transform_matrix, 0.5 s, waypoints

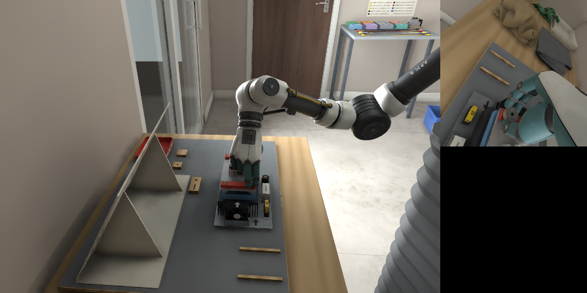R 504 -253 952, 0 0 -100, 36 93 0, 16, tips 16 31 124, 24 61 125, 6 62 125, -10 42 56, -22 42 51. Base. Camera 703 397 1466, -15 -84 -52, -98 19 -2
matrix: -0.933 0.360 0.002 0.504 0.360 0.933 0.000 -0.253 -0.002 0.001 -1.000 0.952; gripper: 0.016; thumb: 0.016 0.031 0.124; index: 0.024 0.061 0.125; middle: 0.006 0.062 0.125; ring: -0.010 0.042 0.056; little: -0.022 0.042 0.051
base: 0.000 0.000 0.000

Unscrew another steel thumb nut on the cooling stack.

matrix: -0.406 0.914 -0.003 0.505 0.914 0.406 0.003 -0.252 0.004 -0.002 -1.000 0.953; gripper: 0.021; thumb: 0.016 0.028 0.124; index: 0.024 0.064 0.125; middle: 0.006 0.065 0.125; ring: -0.010 0.041 0.056; little: -0.021 0.041 0.051
